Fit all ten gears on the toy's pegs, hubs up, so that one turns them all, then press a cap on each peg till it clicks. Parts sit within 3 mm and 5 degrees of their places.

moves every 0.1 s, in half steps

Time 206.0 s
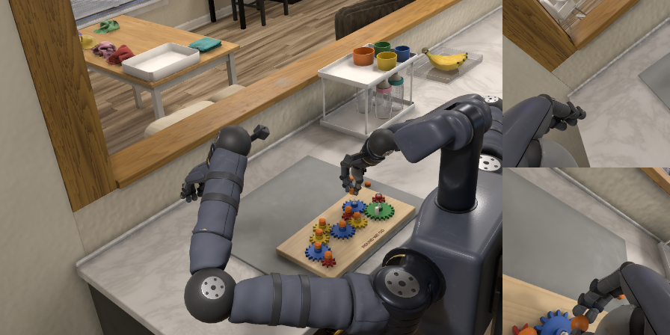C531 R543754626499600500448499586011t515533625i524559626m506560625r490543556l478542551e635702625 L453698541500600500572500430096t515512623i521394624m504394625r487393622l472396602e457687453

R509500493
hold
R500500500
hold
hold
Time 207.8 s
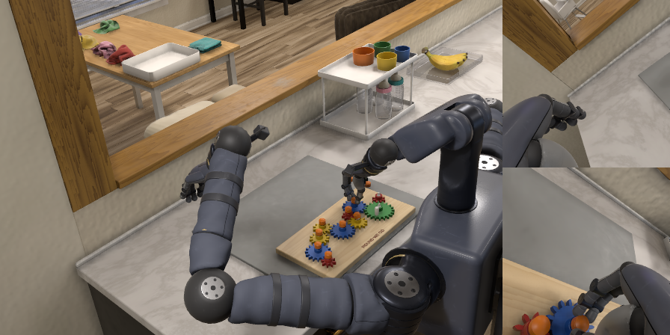C531 R543761625500600500448500586012t515532624i524558625m506560625r490543556l478542551e635704625 L453698541500600500572500430096t515512623i521394624m504394625r487393622l472396602e457687453

Rt500498500i500502500m500502500
Rt500497500i500504500m500503500
Rt500496500i500504500m500504500
Rt500491500i500511500m500509500r500500503l500498504
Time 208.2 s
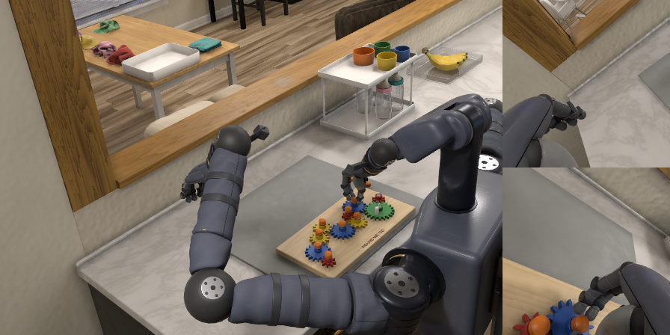C531 R543761625500600500448500586019t515529625i524562625m506563625r490543556l478542551e635704625 L453698541500600500572500430096t515512623i521394624m504394625r487393622l472396602e457687453

R500498500t500493500m500508500r500499504l500499503
R500490500i500506500r500498507l501498505
R500480502l500500503
R501470508r500501503l500500503
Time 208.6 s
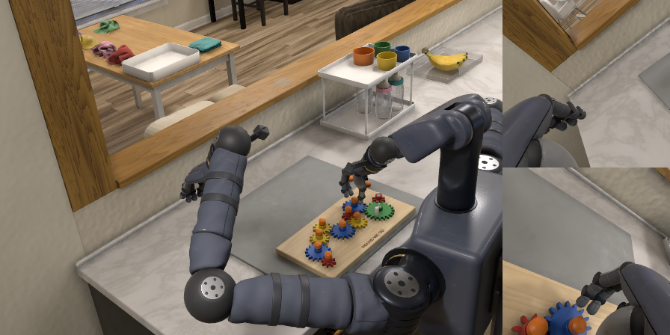C531 R543759625500600500448500586034t515522625i524571625m506571625r490541563l478540556e635703625 L453698541500600500572500430096t515512623i521394624m504394625r487393622l472396602e457687453

R503466520r500500502l500500502
R504478542r500500502
R505496564r500499502l501500501
R505512584l501500501
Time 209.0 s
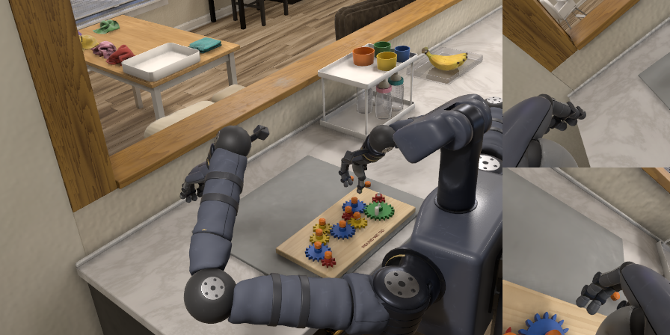C531 R544755633500600500448500586035t515522625i524571625m506571625r490541565l478540558e638703624 L453698541500600500572500430096t515512623i521394624m504394625r487393622l472396602e457687453

R507524594
R507530596
R509530594l500499501
R508528588502500500500
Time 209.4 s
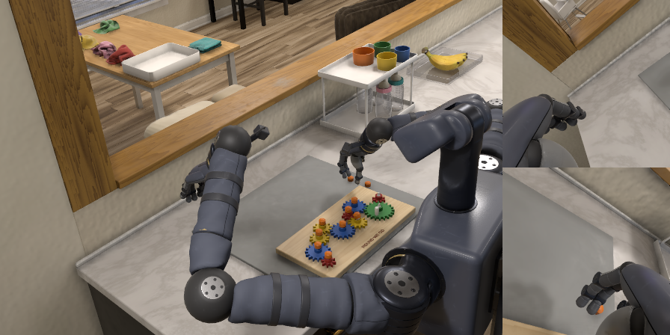C531 R546761653500600499448501586035t515522625i524571625m506571625r490540566l479539559e639704624 L453698541500600500572500430096t515512623i521394624m504394625r487393622l472396602e457687453

R504524578e489498508
R504520562e489498508
R504514548e492500503
R502510532e496502503
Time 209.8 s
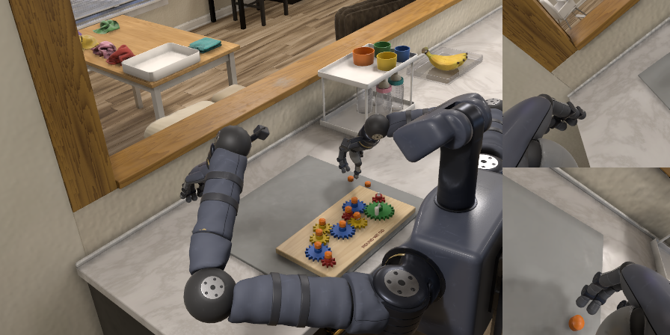C531 R547765668500600500448500585035t515522625i524571625m506571625r490540566l478539560e637704625 L453698541500600500572500430096t515512623i521394624m504394625r487393622l472396602e457686452

R500506518e496500503
R501502508e498500500
Re500500500
hold
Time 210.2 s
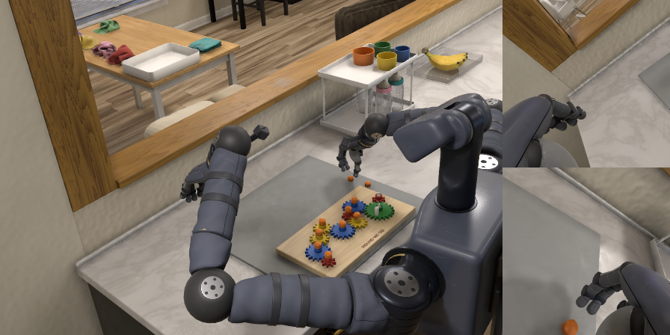C531 R547766670500600500448500585035t515522625i524571625m506571625r490540566l478539560e636704625 L453698541500600500572500430096t515512623i521394624m504394625r487393622l472396602e457686452

R500500500
R500502500t500505500i500495500m500496500
R500510500t500506500m500495500
R500518500t500506500i500494500m500495500
R500524500t500505500i500494500m500495500
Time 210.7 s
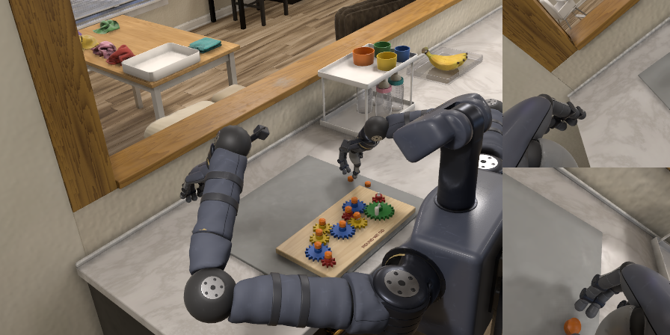C531 R547769670500600500448500586023t515528625i524565626m506566625r490540566l478539560e636704625 L453698541500600500572500430096t515512623i521394624m504394625r487393622l472396602e457686452

R500524498t500505500i500494500m500495500
R500518498t500505500i500494500m500495500
R500510500t500505500i500494500m500495500
Rt500500499i500494500m500495500
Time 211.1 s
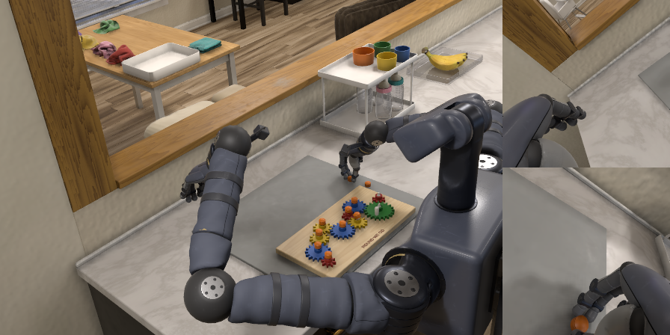C531 R547772670500600500448500586013t515532625i524559626m506561626r490540566l478539560e635705625 L453698541500600500572500430096t515512623i521394624m504394625r487393622l472396602e457686452

Rt500504499i499498499m500499500
Rt501509497i499497498m500498498r500500499l501501499
Rt502514496i499496498m500497498r500500497l501500497
R500502500i499495498m500496498l501500497
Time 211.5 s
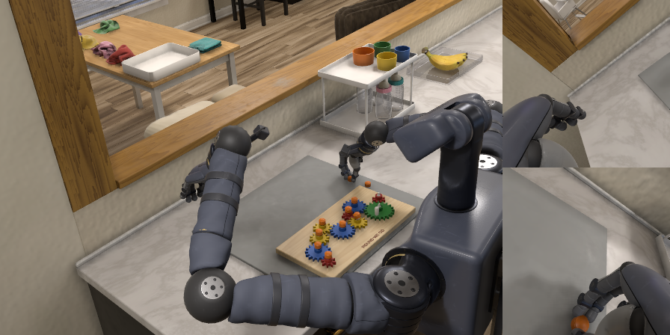C531 R547772670500600500448500586011t515533624i524558625m506560625r490540564l479539558e635705625 L453698541500600500572500430096t515512623i521394624m504394625r487393622l472396602e457686452

Rt501512497r500500497l501500497
Rr500500497l501501497
Rt500508498i499496499m500497499
R500500500t501509498m499496499r500500497l500500498
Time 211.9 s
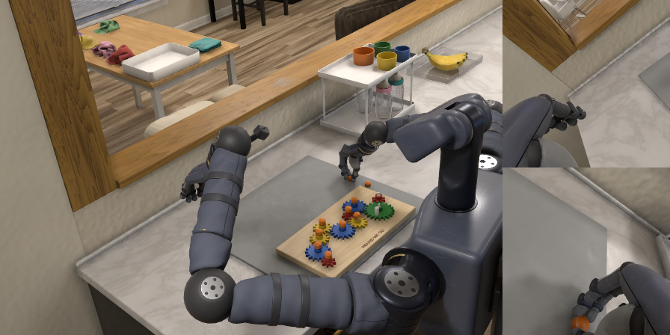C531 R547772670500600500448500586011t515533624i524558625m507561625r490540561l479540554e635705625 L453698541500600500572500430096t515512623i521394624m504394625r487393622l472396602e457686452

R500490500t501510497i499495498m499496498l500500498
R501478496500498500500t500508498i499496499r500501497l500500498
R505464479500492500500l500501498
R511456458500486500500
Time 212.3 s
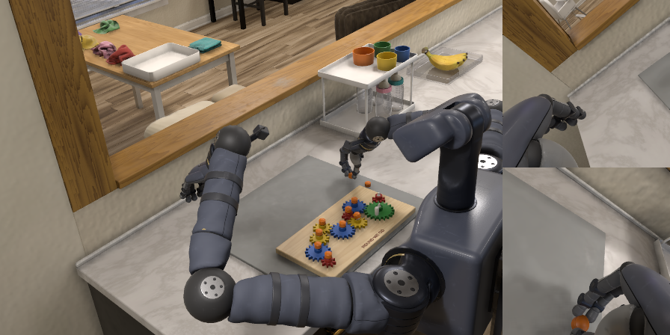C531 R548767667500600500445500583011t515533624i524559626m506561625r490541558l479540552e637704625 L453698541500600500572500430096t515512623i521394624m504394625r487393622l472396602e457686452

R518460435500476500500m500497499r500501499l500501499
R521468418500468500500
R523476412500464500500
R523482412498464500500t501509497i499495498m500495498r500501499l500501500
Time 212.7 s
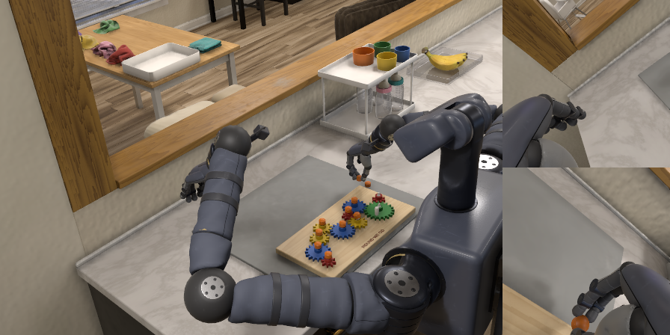C531 R552760650500600501427500569011t515533624i524558626m506561625r490542557l478541551e648704619 L453698541500600500572500430096t515512623i521394624m504394625r487393622l472396602e457686452

R523484412498464500500t501510497i499494498
R522484410498462500500t501511497
R522484410500462500500r499501499
R521484412500466500500m500494498e536508467
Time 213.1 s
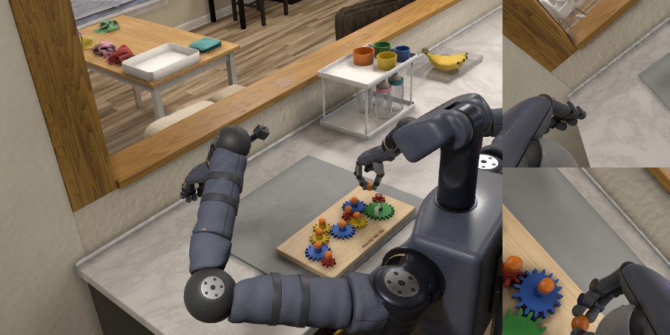C531 R557757631500600501411499547011t515534624i524558626m506561625r490543556l478542551e658704612 L453698541500600500572500430096t515512623i521394624m504394625r487393622l472396602e457686452

R520486423498476500500e529508472
R516488437498488500500e521508479
R510492456
R506496473498498498500
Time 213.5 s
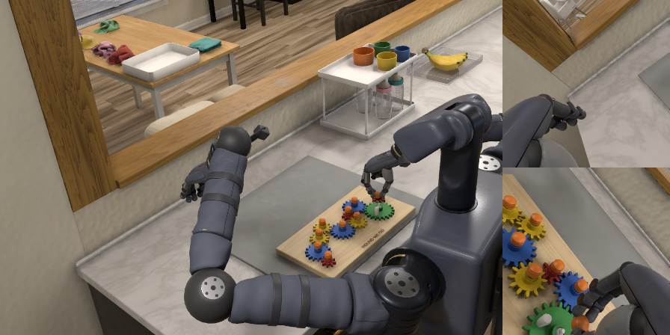C531 R560754619499600501408499539011t515534624i524558626m506561625r489543556l478542551e663706607 L453698541500600500572500430096t515512623i521394624m504394625r487393622l472396602e457687453

R503498490
hold
R500500500
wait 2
R502508498
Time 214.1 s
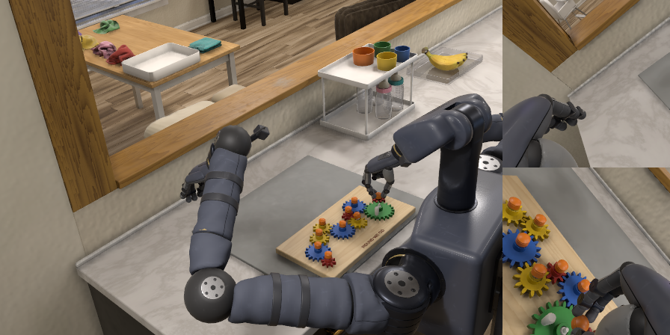C531 R560754618500600500408500538011t515534624i524558626m506561625r489543556l478542551e663706607 L453698541500600500572500430096t515512623i521394624m504394625r487393622l472396602e457687453

R501518496
R501524496
R502524498
R502520498
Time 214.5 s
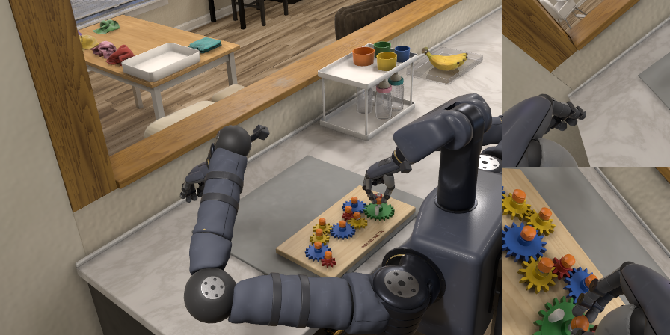C531 R560759618500600500408500538011t515534624i524558626m506561625r489543556l478542551e663706607 L453698541500600500572500430096t515512623i521394624m504394625r487393622l472396602e457687453

R502514498
R500510500
R500508500
R500506500
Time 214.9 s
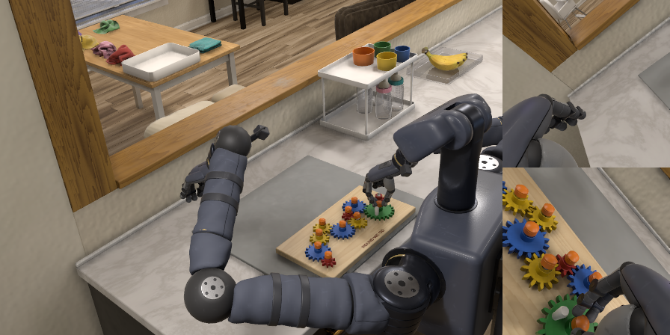C531 R560761618500600500408500538011t515534624i524558626m506561625r489543556l478542551e663705607 L453698541500600500572500430096t515512623i521394624m504394625r487393622l472396602e457687453

hold
hold
R500502500t500505499i499497499m500497499
R500500500t500501500i500501500m500499500
Rt500499500i500502500m500502500
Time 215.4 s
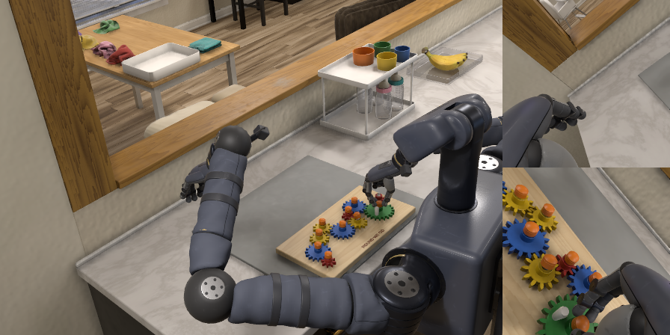C531 R560761618500600500408500539013t514532625i524559626m506561625r489543556l478542551e663705607 L453698541500600500572500430096t515512623i521394624m504394625r487393622l472396602e457687453

Rt500498500i500503500m500503500
Rt500496500i500504500m500504500
Rt500492500i500509500m500508500r500499502l500499501
Rt500492500i500510500m500508500r501497503l501498505
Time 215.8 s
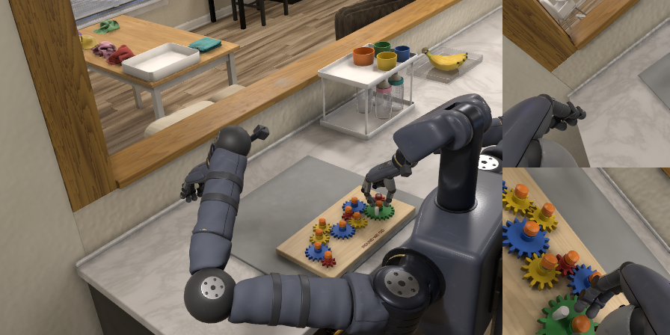C531 R560761618500600500408500539026t514526625i524566626m506568625r490542557l478541552e663705607 L453698541500600500572500430096t515512623i521394624m504394625r487393622l472396602e457687453

R500498500r500499505l500499503
R500488500t501497500r500499503l501498503
R500476502r500500502l501498503
R500464514500502500500r500500502
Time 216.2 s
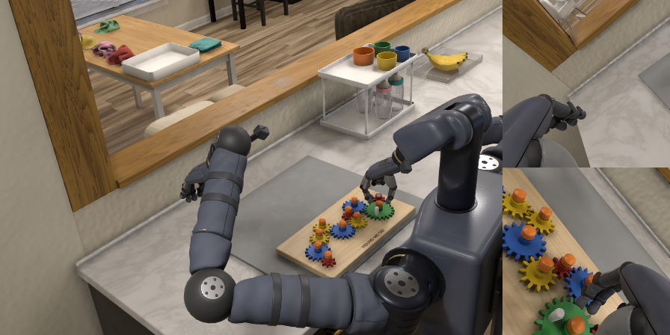C531 R560758618500600500408500539034t515522625i524571626m506572625r490541561l479538557e663705607 L453698541500600500572500430096t515512623i521394624m504394625r487393622l472396602e457687453

R500458528500506500500r500500502
R498466543500516500500r500500502l500500502
R497480555500528500500r500500502
R498490559500536500500r500500502
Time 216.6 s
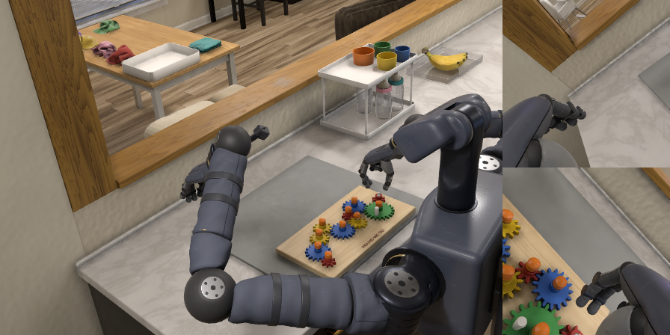C531 R560752628500600500415500552035t515522625i524571626m506572625r490541564l478538559e662705608 L453698541500600500572500430096t515512623i521394624m504394625r487393622l472396602e457687453

R498496557500536500500r500500502l500501501
R498498557502536500500
R498500557502538500500
R498506557500538500500
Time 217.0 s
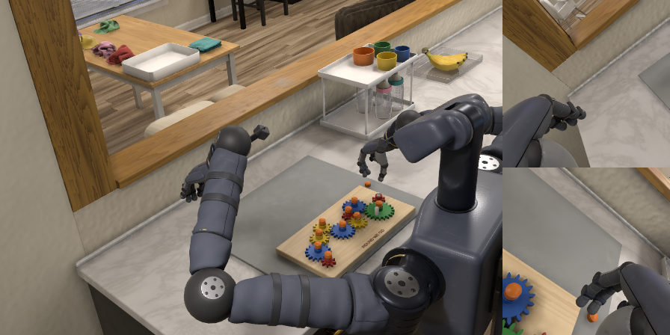C531 R560752640500600500432500573035t515522625i524571626m506572625r490541566l478539560e658704612 L453698541500600500572500430096t515512623i521394624m504394625r487393622l472396602e457687453

R497510555500536500500
R499518555502536500500
R499524551502538500500
R498530547500538500500
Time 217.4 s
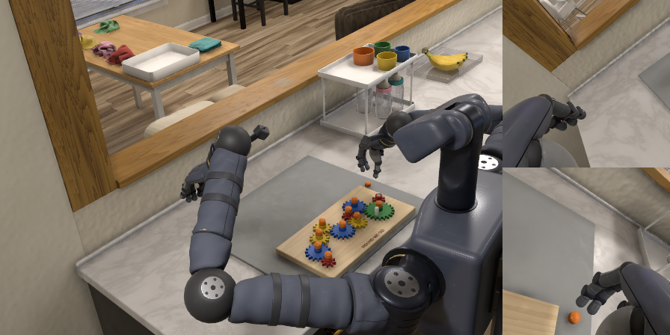C531 R559756652500600500455500589035t515522625i524571626m506572625r490541566l478539560e652704616 L453698541500600500572500430096t515512623i521394624m504394625r487393622l472396602e457687453

R500536542500536500500
R499540538500528500500
R498540533502518500500
R499530522502508500500
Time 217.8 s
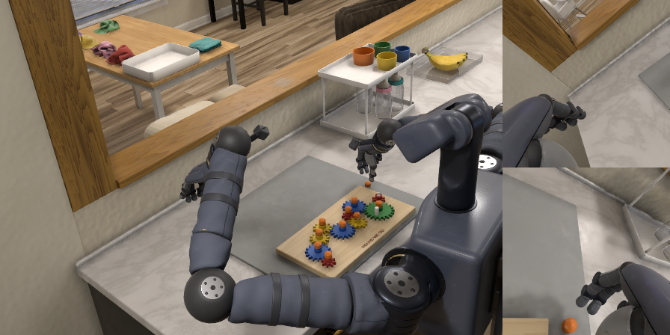C531 R559764659500600500472500596035t515522625i524571626m506572625r490541566l478539560e646705620 L453698541500600500572500430096t515512623i521394624m504394625r487393622l472396602e457687453

R502520512
R501508504500500500500
hold
hold
R498510500t500506500i499495500m500496500
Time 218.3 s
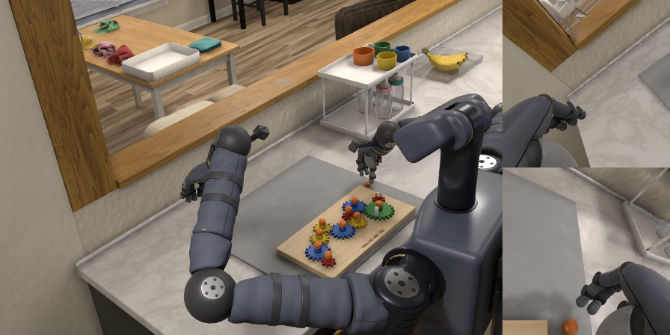C531 R559766660500600500472500596035t515522625i524571626m506572625r490541566l478539560e645705621 L453698541500600500572500430096t515512623i521394624m504394625r487393622l472396602e457687453

R500520500i499494500m500495500
R500524500t500506500i500494500m500495500
R500524500t500506500i500494500m500495500
R500518500i500494500m500495500
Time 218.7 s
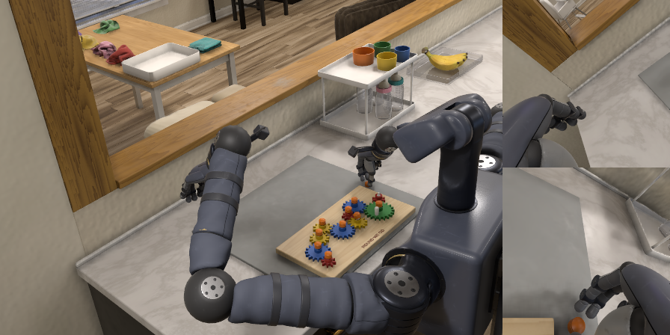C531 R559771661500600500472500596021t515529625i524564626m506566625r490541566l478539560e644706621 L453698541500600500572500430096t515512623i521394624m504394625r487393622l472396602e457687453

R502512500t500505500i500494500m500495500
R500504500t500505500i500494500m500495500
Rt500501500i500499500m500495500
Rt500504499i499497499m500499499
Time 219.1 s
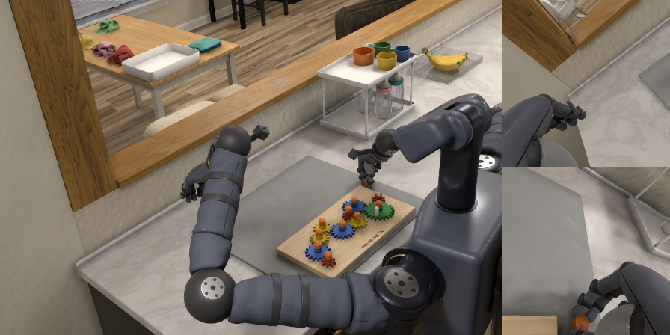C531 R559772661500600500472500596013t515532625i524559626m506561626r490541566l478539560e644706621 L453698541500600500572500430096t515512623i521394624m504394625r487393622l472396602e457687453

Rt500509497i499495498m500498498r500500499l501500499
Rt501513496i499493498m500496498r500500497l501500497
Rt501513496m500495498
Ri499493498m500494498r500500497l501500497
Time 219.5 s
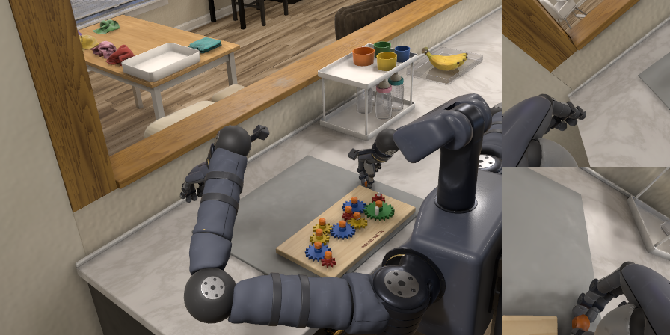C531 R559772661500600500472500596011t515534625i524559626m506561625r490541563l479539557e644706621 L453698541500600500572500430096t515512623i521394624m504394625r487393622l472396602e457687453

Rr500500497
R500498500l501501498
R500490500t502512496r500500497l500500498
R500478498
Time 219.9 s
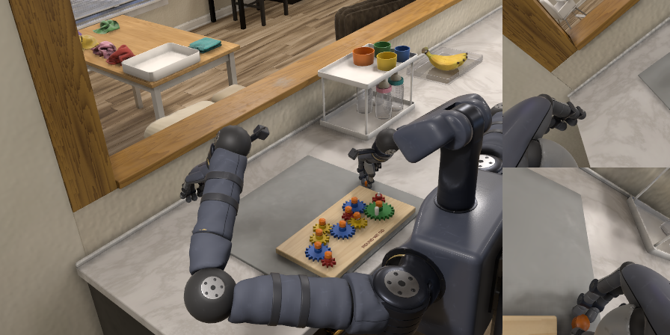C531 R559771661500600500472500596011t515534625i524558626m506561625r490541560l479540555e644706621 L453698541500600500572500430096t515512623i521394624m504394625r487393622l472396602e457687453

R503458490r500501497l500500498
R505442477500498500500
R504436457500496500500
R506444439500496500500r499501498l500501499
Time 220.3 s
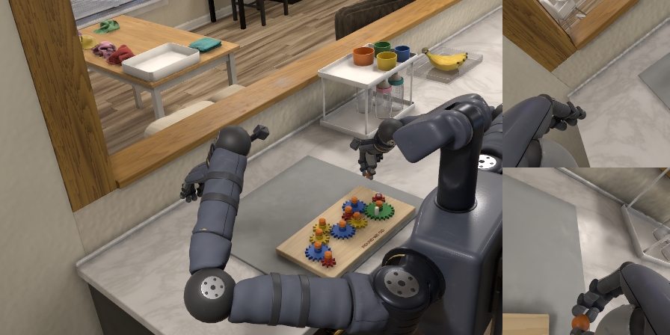C531 R560760656500600500471500596011t515534624i524559626m506561625r490541557l479540553e647704619 L453698541500600500572500430096t515512623i521394624m504394625r487393622l472396602e457687453

R510460422500496500500
R510476412500494500500
R509490420r500501499l500501499
R508496436
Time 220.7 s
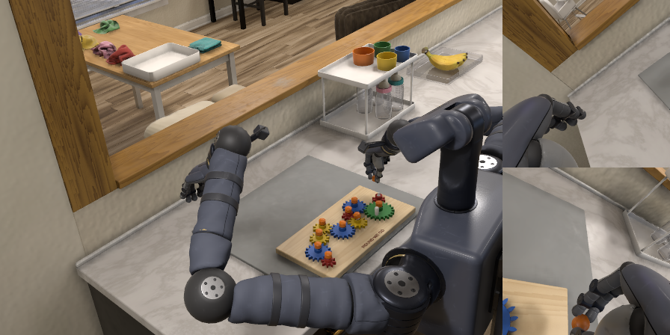C531 R562754639499600501468499595011t515534624i524558626m506561625r490542556l478541551e651704617 L453698541500600500572500430096t515512623i521394624m504394625r487393622l472396602e457687453

R506500457
R502502473
R502502488
R499500496
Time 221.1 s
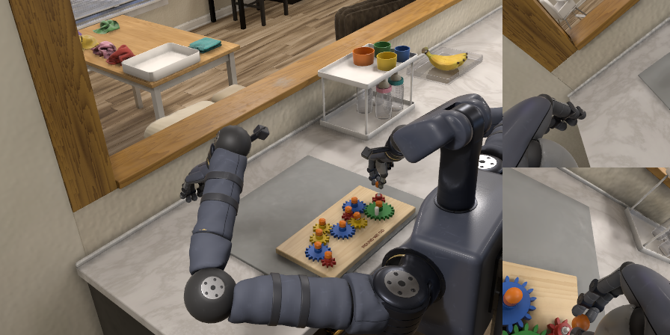C531 R562754632500600501467499595011t515534624i524559626m506561625r490543556l478542551e652704616 L453698541500600500572500430096t515512623i521394624m504394625r487393622l472396602e457687453

hold
hold
hold
R500508498
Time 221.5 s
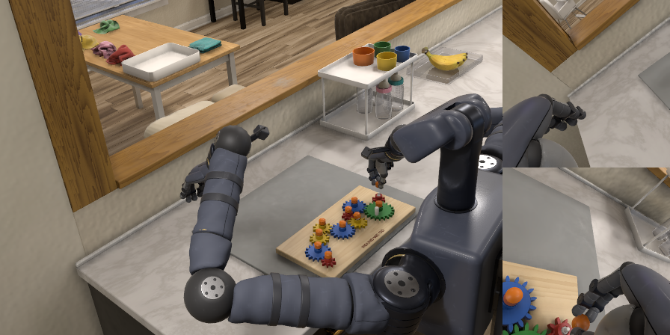C531 R562754632500600500468499595011t515534624i524559626m506561625r490543556l478542551e652704616 L453698541500600500572500430096t515512623i521394624m504394625r487393622l472396602e457687453

R499518496
R499524496
R500524498
R500520500
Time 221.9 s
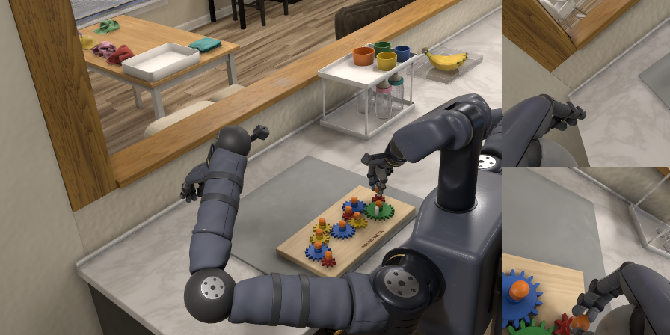C531 R562759631500600500467500595011t515534624i524559626m506561625r490543556l478542551e651704617 L453698541500600500572500430096t515512623i521394624m504394625r487393622l472396602e457687453

R500514500
R500510500
R500510500
hold
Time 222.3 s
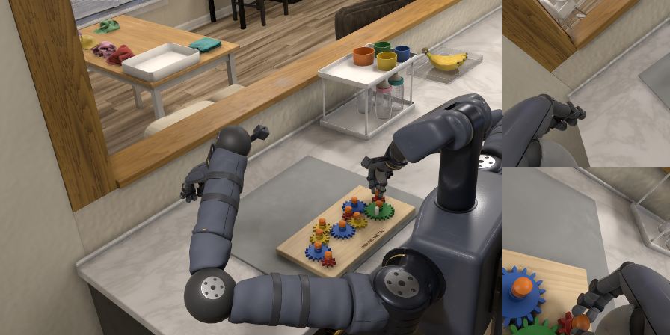C531 R562762632500600500467499595011t515534624i524558626m506561625r490543556l478542551e651704617 L453698541500600500572500430096t515512623i521394624m504394625r487393622l472396602e457687453

hold
hold
R500500500t501506499i499496499m500497499
Rt500501500i500501500m500500501
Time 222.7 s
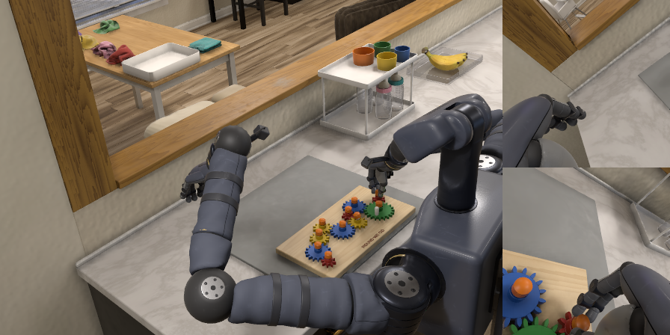C531 R562761632500600500468499595012t515533625i524559626m506561625r490543556l478542551e651704617 L453698541500600500572500430096t515512623i521394624m504394625r487393622l472396602e457687453

Rt500499500i500502500m500502500
R500500500t500498500i500503500m500503500
Rt500497500i500504500m500504500
Rt500492500i500509500m500507500r500499502l500499501
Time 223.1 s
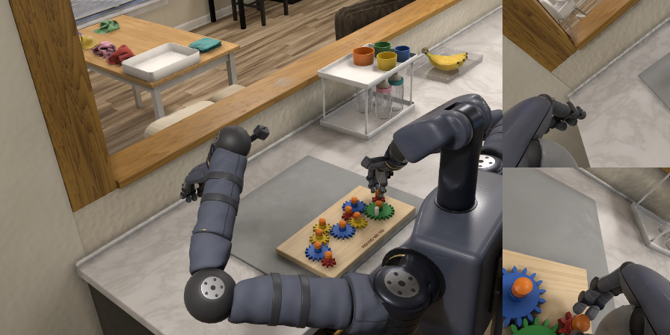C531 R562761632500600500467500595019t515530625i524563626m506565626r490543556l478542551e651704617 L453698541500600500572500430096t515512623i521394624m504394625r487393622l472396602e457687453

Rt500491500i500510500m500508500r500498506l501497503
R500496500i499507499r500499504l501498505
R500488498r500499503l501499503
R502478498500498500500r500499505l500500502
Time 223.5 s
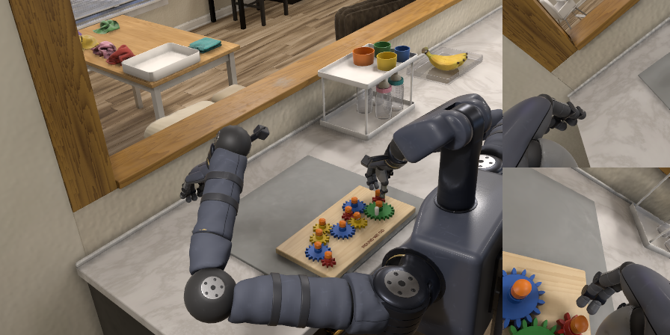C531 R562760631500600500467500594034t515522625i524571625m506572626r490541561l479539555e651704617 L453698541500600500572500430096t515512623i521394624m504394625r487393622l472396602e457687453

R502472500500496500500l500500502
R502472500502490502500r500500504
R500478498507480505500l501500502
R502486498511470509500
